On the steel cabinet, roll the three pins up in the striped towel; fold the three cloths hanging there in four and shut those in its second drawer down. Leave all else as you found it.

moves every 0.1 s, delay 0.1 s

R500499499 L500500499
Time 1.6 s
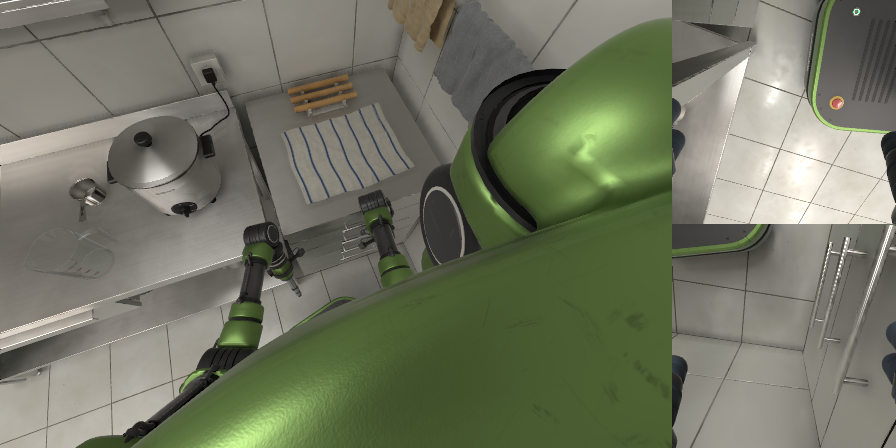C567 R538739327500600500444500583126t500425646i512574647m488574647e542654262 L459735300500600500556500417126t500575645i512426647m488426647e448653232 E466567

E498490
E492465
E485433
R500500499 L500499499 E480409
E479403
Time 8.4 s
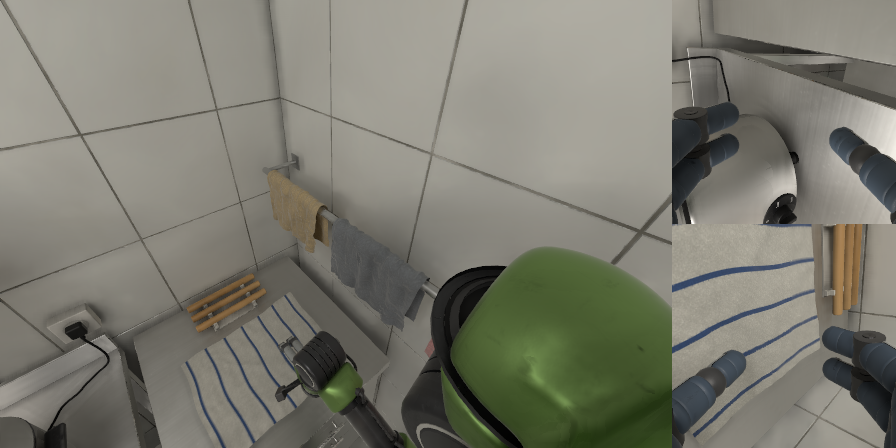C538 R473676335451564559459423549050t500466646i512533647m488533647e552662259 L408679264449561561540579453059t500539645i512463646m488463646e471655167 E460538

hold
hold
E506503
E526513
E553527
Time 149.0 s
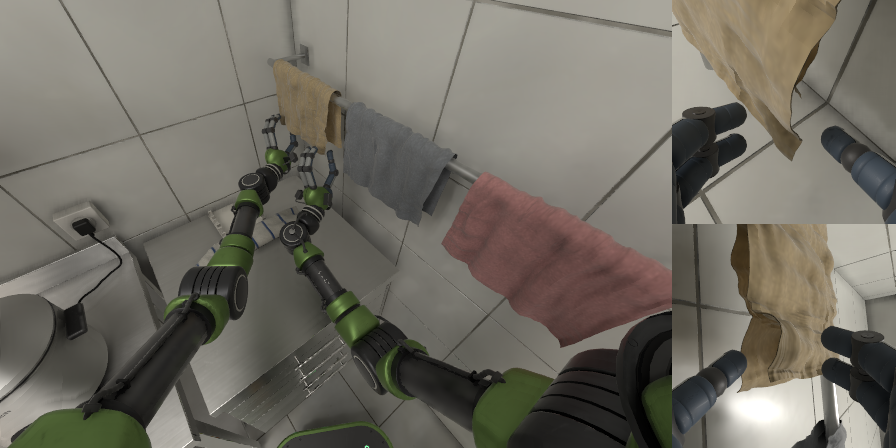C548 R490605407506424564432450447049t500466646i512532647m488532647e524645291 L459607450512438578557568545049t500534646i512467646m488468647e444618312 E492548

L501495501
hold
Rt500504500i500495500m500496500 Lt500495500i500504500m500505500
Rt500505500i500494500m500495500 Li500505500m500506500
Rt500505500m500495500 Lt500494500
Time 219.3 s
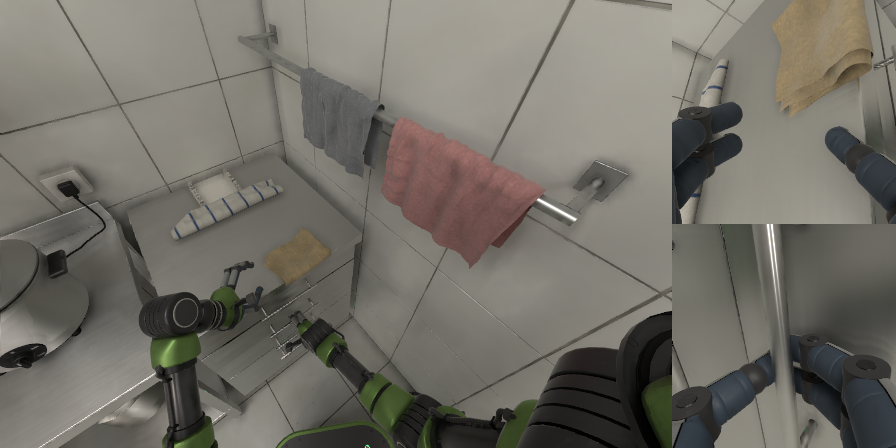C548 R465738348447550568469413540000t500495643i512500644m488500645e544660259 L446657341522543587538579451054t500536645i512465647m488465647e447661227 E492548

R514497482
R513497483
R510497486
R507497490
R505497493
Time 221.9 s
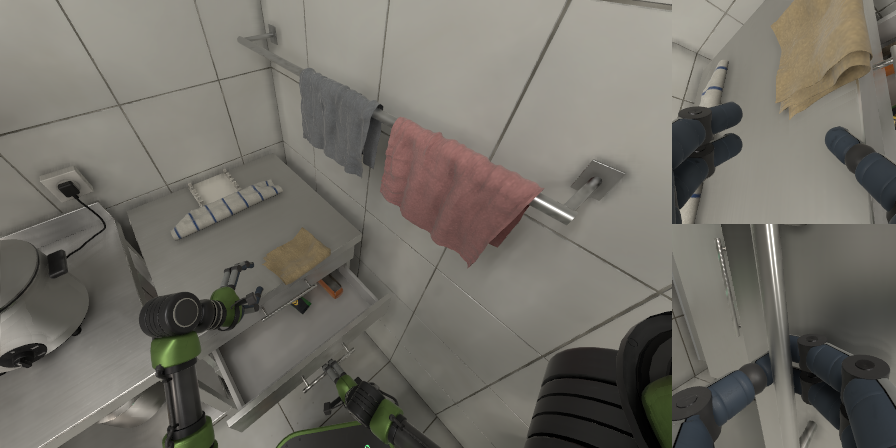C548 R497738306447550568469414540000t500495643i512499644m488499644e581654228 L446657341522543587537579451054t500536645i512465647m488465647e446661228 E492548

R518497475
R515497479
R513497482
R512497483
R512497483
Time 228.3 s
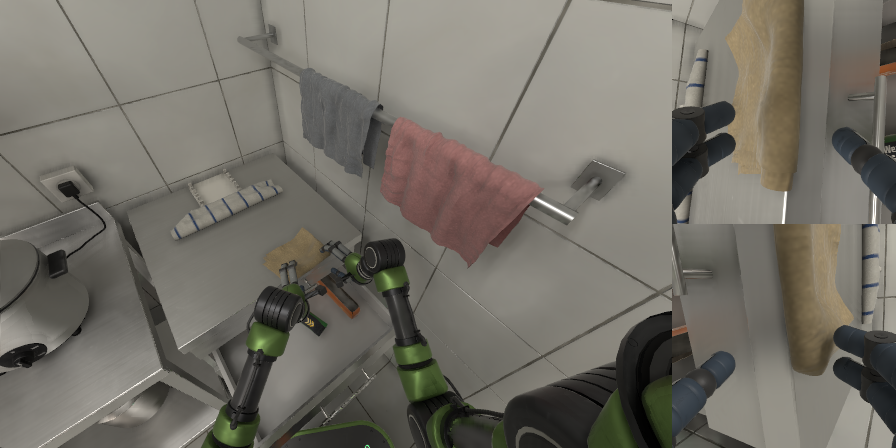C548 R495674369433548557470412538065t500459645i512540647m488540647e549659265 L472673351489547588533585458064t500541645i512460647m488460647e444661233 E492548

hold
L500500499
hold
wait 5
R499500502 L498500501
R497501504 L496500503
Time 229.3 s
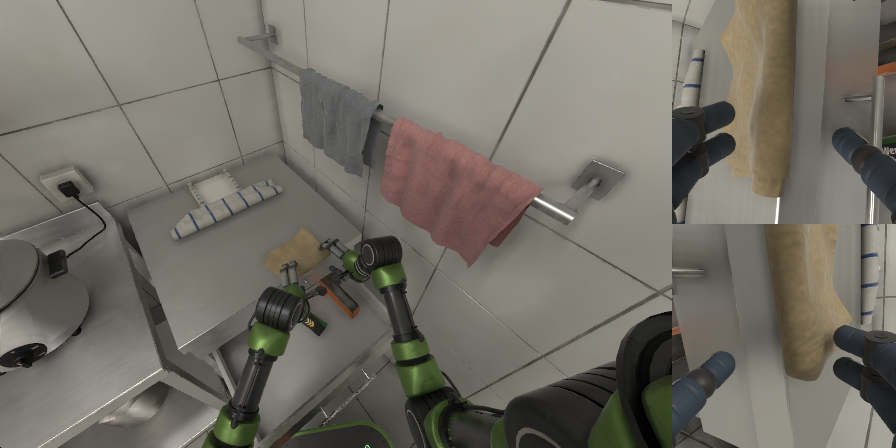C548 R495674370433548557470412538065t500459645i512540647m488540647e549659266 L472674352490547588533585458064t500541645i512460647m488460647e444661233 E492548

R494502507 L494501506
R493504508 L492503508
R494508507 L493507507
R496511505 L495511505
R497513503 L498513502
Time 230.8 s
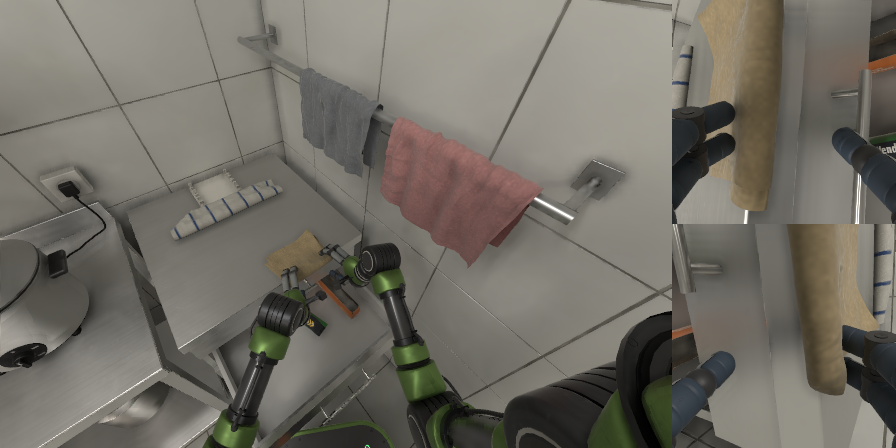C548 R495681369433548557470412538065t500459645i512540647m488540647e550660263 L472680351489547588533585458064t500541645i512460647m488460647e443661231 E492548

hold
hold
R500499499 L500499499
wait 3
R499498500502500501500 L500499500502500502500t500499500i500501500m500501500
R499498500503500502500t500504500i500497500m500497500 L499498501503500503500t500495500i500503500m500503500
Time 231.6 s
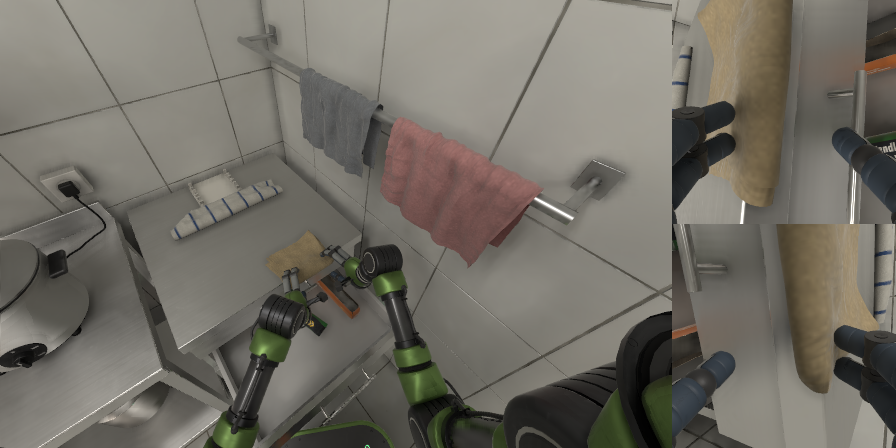C548 R496681369433548557470412538065t500459645i512540647m488540647e550660263 L472680351489547588533585458064t500541645i512460647m488460647e443661231 E492548

R499497501504500503500 L499498501505500504500t500497500
R499497501505500504500 L498498501506500504500t500496500i500503500m500503500
R499498501505500504500t500509499i500493499m500493499 L498498501506500505500t500491499i500508499m500508499
R499498500505500504500t500505500i500495500m500495500 L498498501506500505500t500495500i500505500m500505500
R499498500505500504500t500505500i500495500m500495500 L499498501506500505500t500496500i500505500m500505500
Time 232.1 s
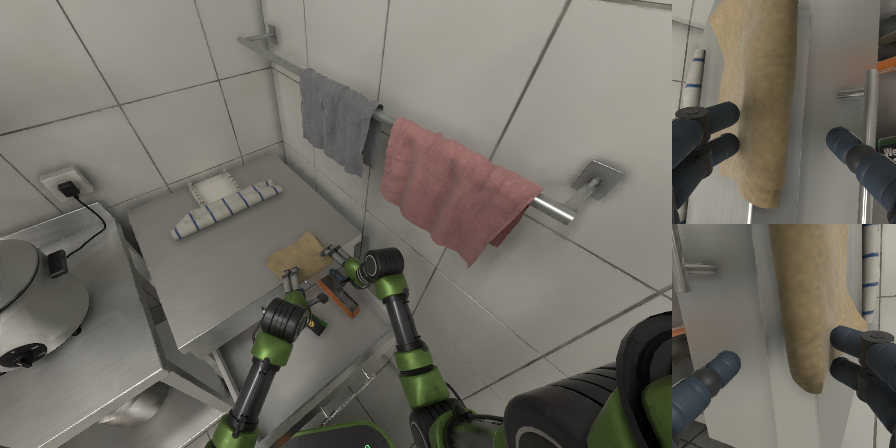C548 R495680370431540560475409533050t500467645i512534646m488534646e551660260 L472679352487539591527590465048t500532645i512467646m488467646e442661229 E492548

R499497501505500504500t500504500i500495500m500495500 L499498501506500504500t500497500i500503500m500503500
R499497501505500504500t500504500i500495500m500495500 L499498501506500504500t500491499i500507499m500507499
R499497501505500504500t500504500i500495500m500495500 L499498500506500504500t500496500i500505500m500505500
R499497500505500504500t500504500i500495500m500495500 L499498500506500505500t500497500i500505500m500505500
R499497500505500503500t500502500i500498500m500498500 L499497500505500504500t500498500
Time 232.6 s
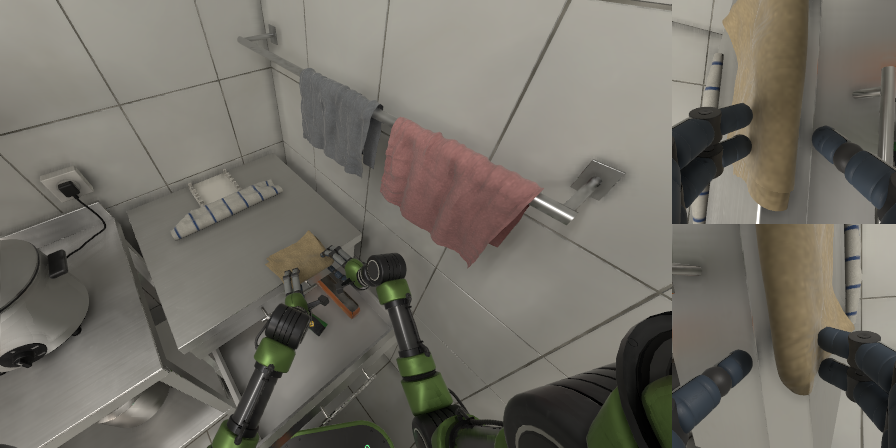C548 R495679370429532562480406526039t500472645i512528646m488528646e552661258 L471678352485531594522594472036t500527645i512473646m488473646e441661227 E492548

R499496500504500502500t500507498i500495499m500495499 L499497500504500503500t500498500i500502500m500502500
R500496500t500504500i500495500m500496500 L499497500503500502500t500498500i500502500m500502500
R500496499m500496500 L500497499t500493499i500506499m500506499
R500496499501500501500t500502502i500496501m500496501 L500496499501500501500t500497500i500504500m500504500
R500496498t500503501i500496501m500496501 L501496498t500497501i500504501m500504501
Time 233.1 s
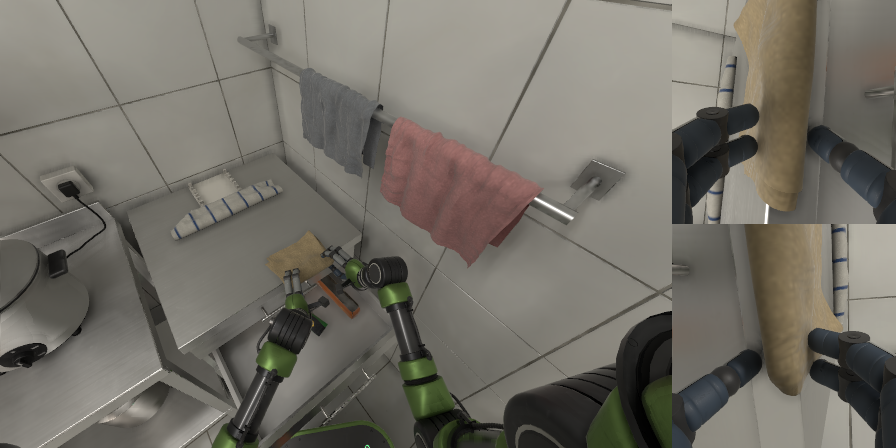C548 R495677371428529564482404523028t500477645i512522646m488523646e552661257 L471677353484527595519595476026t500521644i512478646m488478646e441661227 E492548

R500496498t500504500i500495500m500496500 L501496498501500501500t500497501i500503501m500503501
R501496498t500505500i500494500m500494500 L501496498i500504500m500504500
R501496499t500504499i500497499m500497499 L500496499t500495500i500506500m500506500
R501496499t500508497i500494498m500493498 L500496499t500495500i500506500m500506500
R500495499t500505500i500495500m500495500 L500496499501500500500t500495500i500505500m500505500
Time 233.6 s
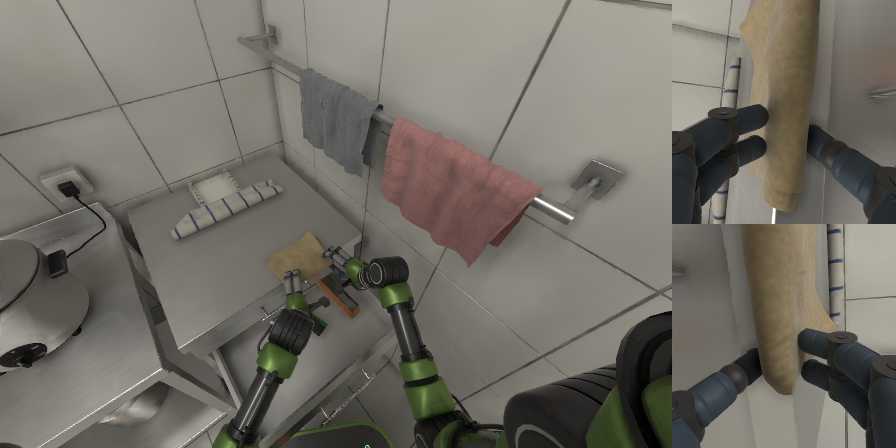C548 R495676370428528564482404523015t500484645i512516646m488516646e552661257 L471676352483526595518596477015t500517645i512484647m488484647e441661227 E492548

R500494498501500501500t500503501 L501495498501500501500t500495500i500506500m500506500
R500494498t500501502i500497501m500497501 L501495498502500501500t500495500i500506500m500506500
R501495498t500503500i500495500m500496500 L501496498t500495500i500506500m500506500
Rt500505500i500495500m500495500 Lt500495500i500506500m500506500
Rt500505500i500495500m500495500 Lt500495500i500506500m500506500
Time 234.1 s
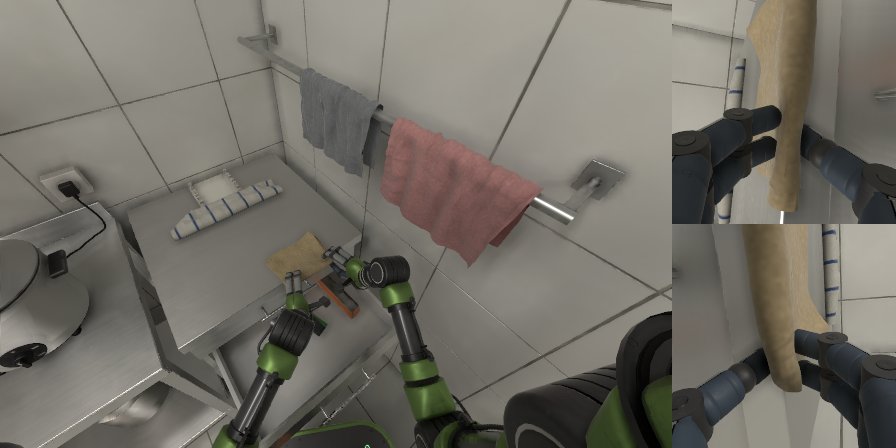C548 R495674370428527564483404522004t500489645i512509647m488510647e552661256 L471674352483524596517596478001t500509646i512492647m488492647e440660226 E492548

Rt500505500i500495500m500495500 Lt500495500i500506500m500506500
Rt500505500i500494500m500495500 L500499499t500494500i500507499m500507499
Rt500506499i500494499m500494499 Lt500496498i500504498m500505498
Rt500502499i500492499m500493499 Lt500489495i500510496m500511496
Ri500495499m500492499 Lt500482491i500515493m500516493
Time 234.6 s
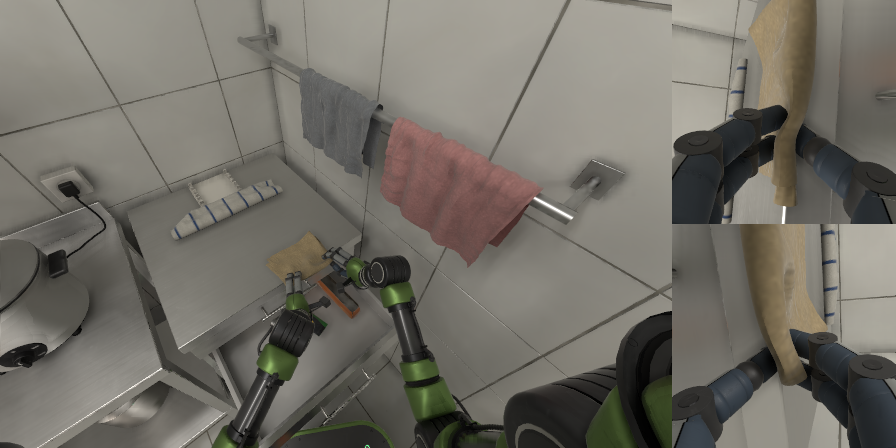C548 R495674370428527564483404522000t500490647i512507648m488507648e552661256 L471674352483524596517596479000t500509647i512494648m488493648e440661227 E492548

Rt500510496i500491496m500493497
Rt500517492i500488493m500489494 Lt500481491i500516493m500517492
Rt500522489i500484491m500486492 Lt500481490i500517492
R500499498i500484492 L500499498499500500500
R500497496499500499500 L500497496
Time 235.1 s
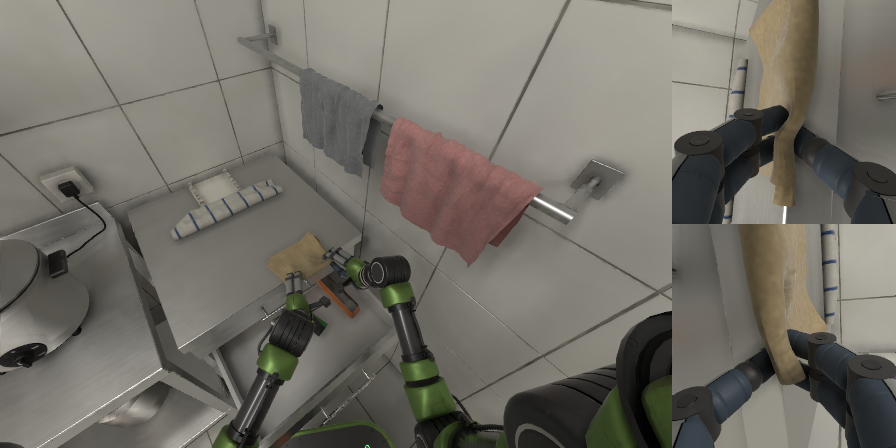C548 R495674370428527564483404522000t500491646i512506648m488507648e552661256 L471674352483524595517596478000t500508646i512495648m488494648e440661226 E492548

R500494492498500498500t500520490 L501494493498500499500
R501490488497500497500 L501491488497500498500
R501487484496500497500 L502487484496500496500t500486493i500513494m500513494
R502484480495500496500 L503484480495500496500t500490496i500509496m500510496
R502482478495500496500 L503483478494500495500
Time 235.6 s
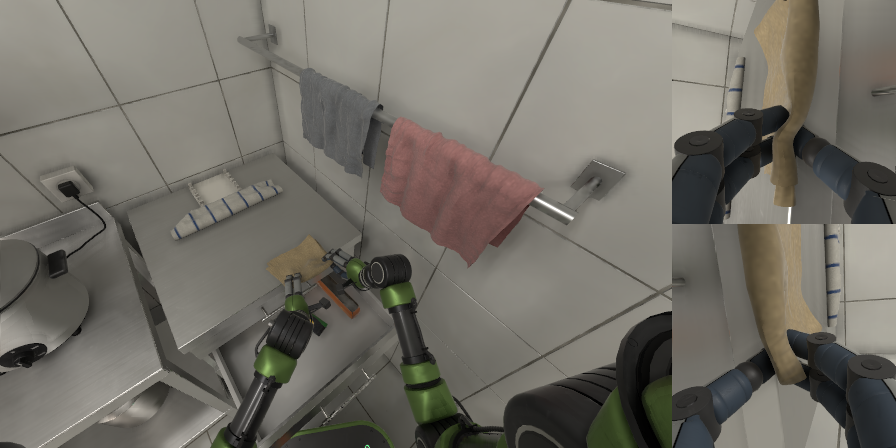C548 R496670364429533562479406527000t500491646i512506648m488507648e552661255 L472670347484530594521594474000t500508646i512495648m488494648e440660225 E492548

R501482476494500495500 L503483476494500495500
R500485474494500495500 L501485475494500495500
R498488472494500495500 L500488473494500495500
R497492471493500495500 L498491471493500495500
R496495469493500495500 L496494469493500495500
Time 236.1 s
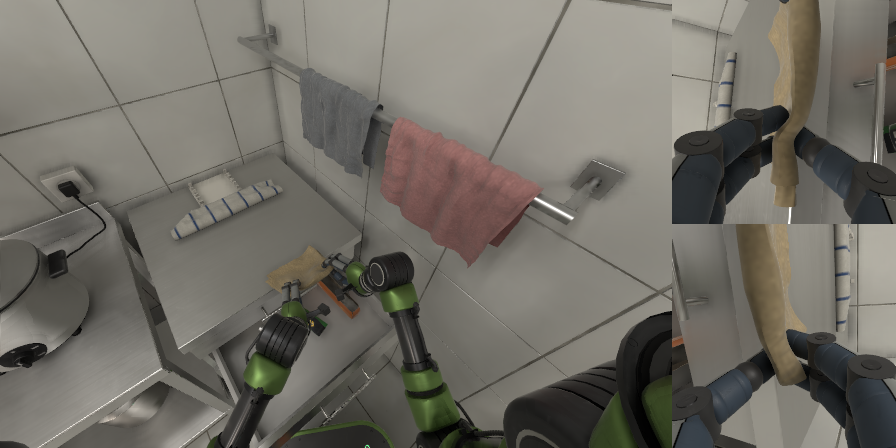C548 R495665355432542560474410534000t500491646i512506648m488507648e553661253 L473665337486538591526590466000t500508646i512495648m488494648e438660222 E492548

R495497469493500495500 L495497468493500495500
R494498468493500495500 L494499468493500495500
R492501469493500495500 L492502469493500495500
R490506470493499494500 L490506470493500495500
R487513472493499494500 L487513472493500495500
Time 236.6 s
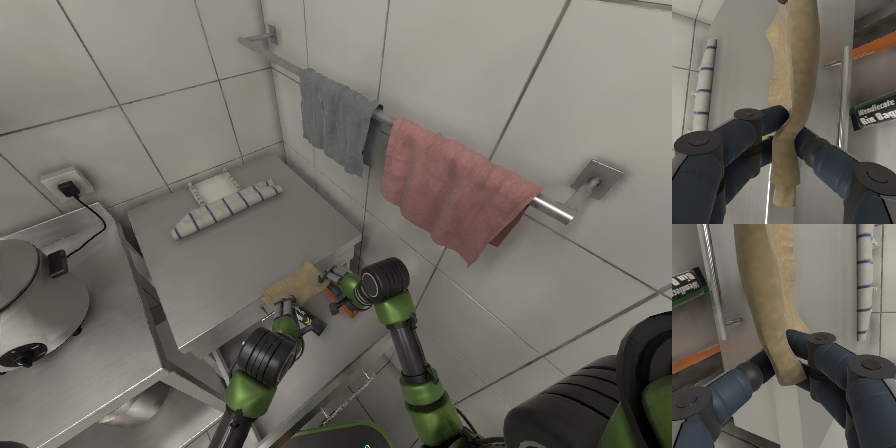C548 R493666343435553555467416543000t500491646i512506648m488507648e554661250 L470666325490548587533584457000t500508646i512495648m488494648e434658214 E492548

R483519474493500495500 L483519474494500495500
R480525475494500495500 L480525476494500495500
R478529477494500495500 L478529477494500495500
R477531478494500495500 L477531478494500495500
R476533479493500495500 L476533478494500495500
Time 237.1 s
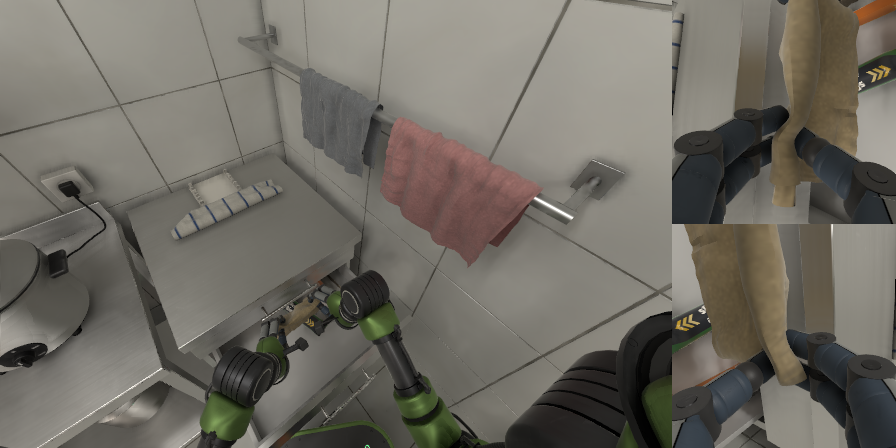C548 R485676333440562550461422550000t500491646i512506648m488506648e555661248 L462676316493556583538578450000t500508646i512495648m488494648e432653200 E492548

R477534480493500496500 L477534480494500495500
R478534483494499496500 L478535483494499495500
R481535487495499496500 L480535487494499496500
R483536491495499496500 L482536490494500496500
R484537494495500496500 L484537494495500496500
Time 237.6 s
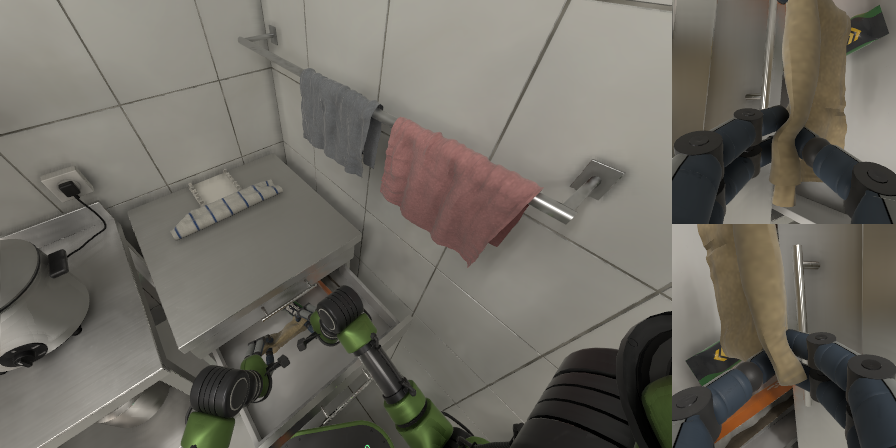C548 R476691327444570544456430556000t500491646i512506648m488506648e555661249 L453691309497564577544570444000t500508646i512495648m488494648e441650190 E492548

R485538496495500497500 L485537496496500496500
R486536497496500497500 L486536497496500497500
R488532497496500497500 L487532497496500498500
R490526497 L490526498497500498500
R493519498497500498500 L493519498
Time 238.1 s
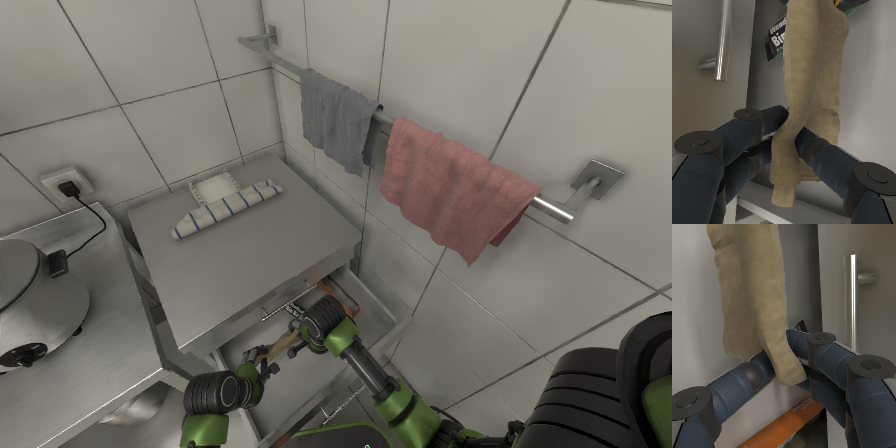C548 R471704326447574541454434559000t500491646i512506648m488506648e552661252 L448704308500567574546566440000t500508646i512495648m488494648e449650191 E492548

R496512499 L496512499499500499500
R498506499
L499502499499500500500
hold
L500500499
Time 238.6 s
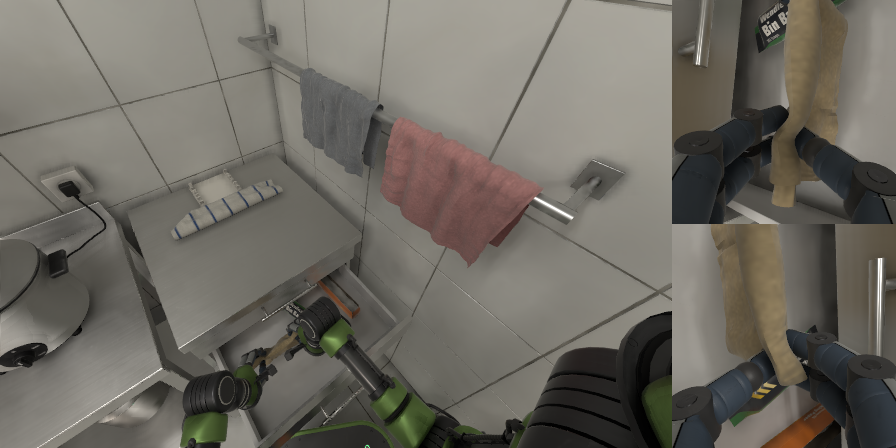C548 R470707325448576539453436561000t500491646i512506648m488506648e551661253 L447707308501568573547564440000t500508646i512495648m488494648e450651192 E492548

hold
hold
hold
hold
hold
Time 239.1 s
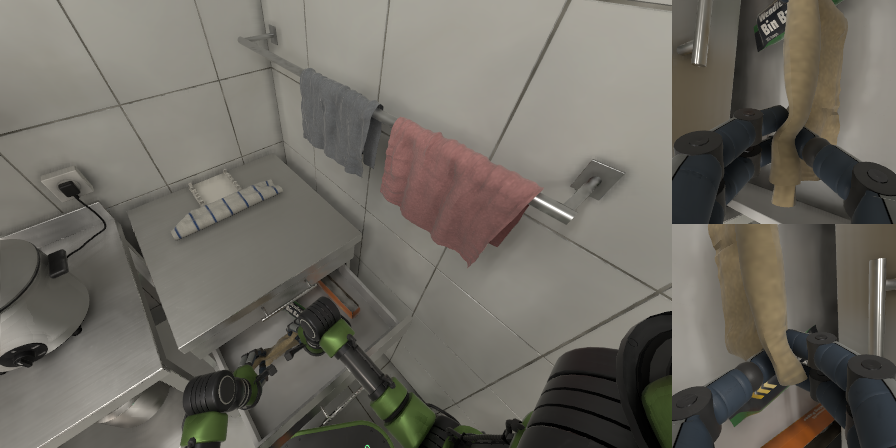C548 R470707325448576539453436561000t500491646i512506648m488506648e551661253 L447707308500568573547564439000t500508646i512495648m488494648e450651192 E492548

R499500502501500501500 L499500502501500500500
R496500505502500502500 L496500505502500501500
R492500510504500503500 L492500510504500503500
R489500514505500504500 L489501514505500504500
R486501518507500505500 L486501517507500505500
R485501519507500505500 L485501519507500505500
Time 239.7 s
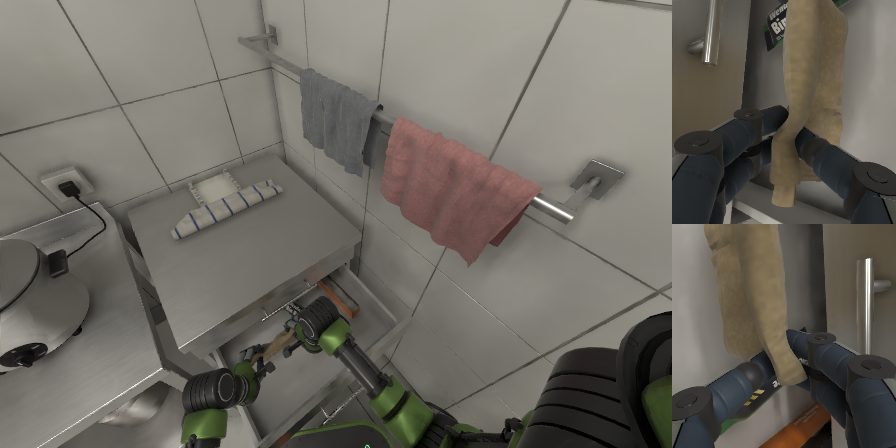C548 R466707331444570544456430557000t500491646i512506648m488506648e550661254 L443708313498564577544570444000t500508646i512495648m488494648e451652195 E492548

R486502518507500505500 L486501518507500506500
R488504516506500505500 L488503516506500505500
R493507510 L492507510
R497510504 L497511504
R502513497500500500500 L502514497500500500500
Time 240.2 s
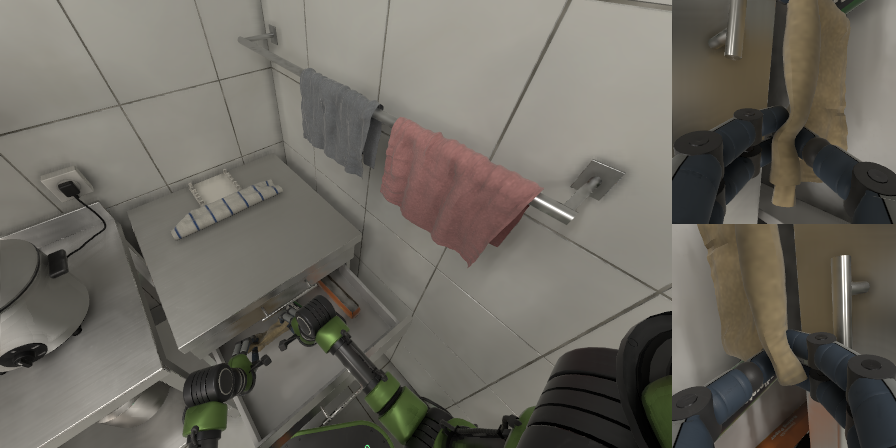C548 R462710335441565548460425552000t500491646i512506648m488506648e548661256 L439710318495559581540575448000t500508646i512495648m488494648e452653198 E492548

R505516493498500498500 L505515493498500499500
R507517491497500497500 L507517490497500497500
R508518490496500497500 L508517489496500497500
R509518489495500496500 L509518489495500496500
R509518488494500495500 L509518488494500496500
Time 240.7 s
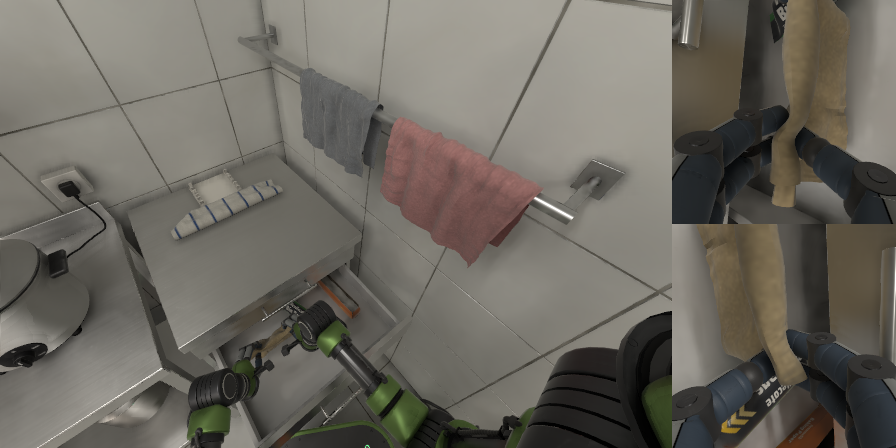C548 R465716333443569545457428555000t500491646i512506648m488506648e549661255 L442716314497562578543572445000t500508646i512495648m488494648e451653197 E492548

R509518487494500495500 L509518488493500495500
R509518487493500495500 L509518488493500495500
R510518487493500495500 L509518488493500494500
R510518488492500494500 L509518487493500494500
R510517488492500493500 L510518487492500493500
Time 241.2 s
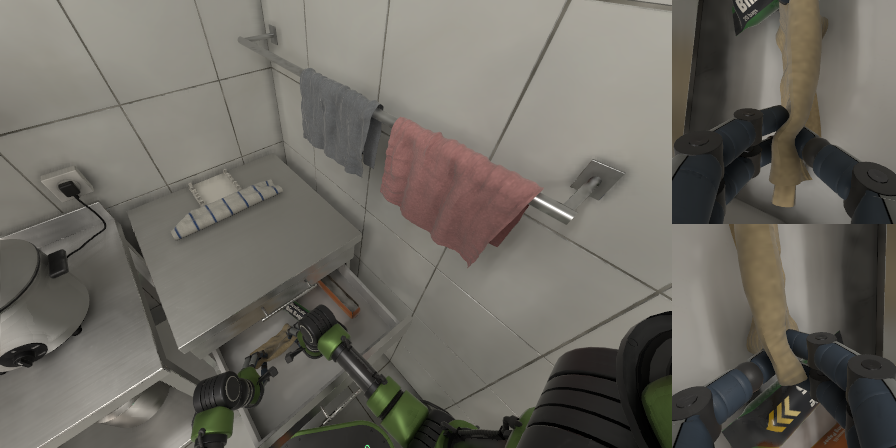C548 R469724327448577538452437561000t500491646i512506648m488506648e549661255 L446724310501569572548563439000t500508646i512495648m488494648e451653198 E492548

R509517488491500493500 L510518487491500493500
R510517487490500493500 L510517487490500493500
R510517487490500492500 L510517487490500492500
R510517487490500492500 L510516487490500492500
R509516487490500492500 L510516488490500492500
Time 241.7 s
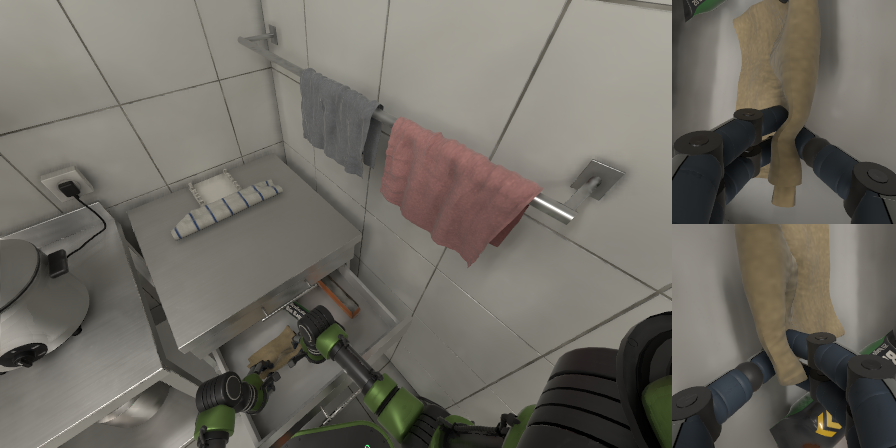C548 R473732322457586528447451569000t500491646i512506648m488506648e546660258 L450732305509577563554549432000t500508646i512495648m488494648e451654201 E492548

R509515488490500492500 L509515488490500493500
R508513489491500493500 L508514489490500493500
R507511491492500494500 L506511491492500494500
R505508493494500496500 L505508493
L504505495497501497500
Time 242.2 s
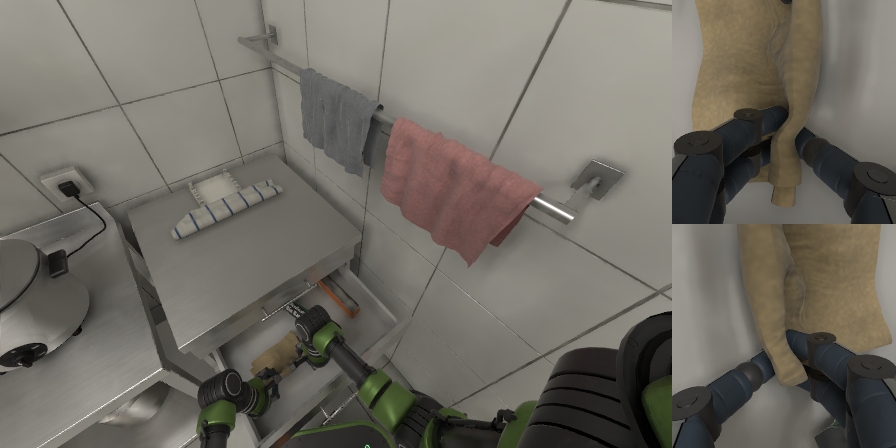C548 R476737318465592517443464574000t500491646i512506648m488506648e543660261 L453737300516583553558536427000t500508646i512495648m488494648e451656204 E492548

L502502497
hold
L500499499500500500500
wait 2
R501499499t500518491i500485493m500486493 L501500499t500490496i500509496m500509496
R502499499t500508495i500495496m500496496 L501499499t500498498i500501498m500500498
R502499498t500493499i500509499m500510499 L502499498t500510499i500488499m500488499
